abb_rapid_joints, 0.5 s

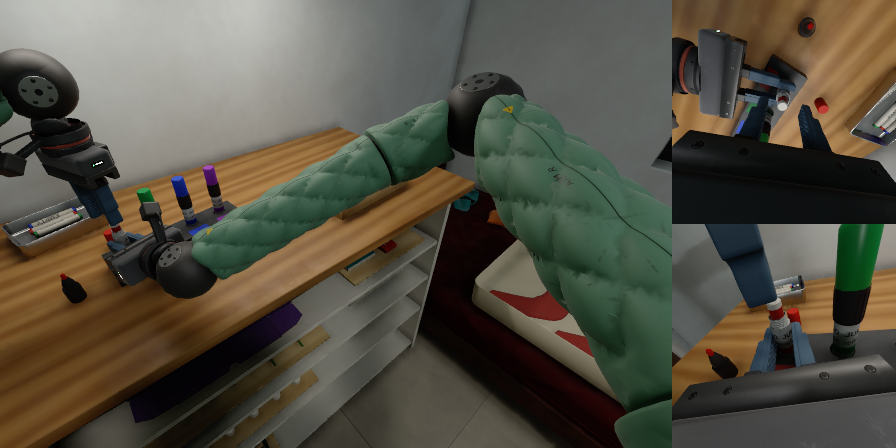R joints 100 2 -112 113 -6 -51 -68, 608 399 57, 52 83 -17, 85 -53 0, 20. L joints 111 74 -98 124 101 -97 24, 602 399 127, 0 0 -100, 44 90 0, 40. Torso joints 444. Base. Camera 148 4 438, 80 -1 -59, -1 -100 0
T_ROB_R: MoveAbsJ [100.2,1.7,-111.5,113.0,-5.6,-50.9,-67.6], vmax, fine, tool0;
T_ROB_R: g_MoveTo 20.4;
T_ROB_L: MoveAbsJ [111.0,73.7,-98.0,123.6,101.0,-96.6,24.2], vmax, fine, tool0;
T_ROB_L: g_MoveTo 40.5;
Set_torso [443.8];
Set_base [0.0,0.0,0.0];

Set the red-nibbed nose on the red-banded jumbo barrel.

T_ROB_R: MoveAbsJ [100.3,1.7,-111.5,113.0,-5.4,-50.8,-67.6], vmax, fine, tool0;
T_ROB_R: g_MoveTo 0.5;
T_ROB_L: MoveAbsJ [114.9,78.2,-99.8,126.5,102.1,-98.5,79.1], vmax, fine, tool0;
Set_torso [442.0];
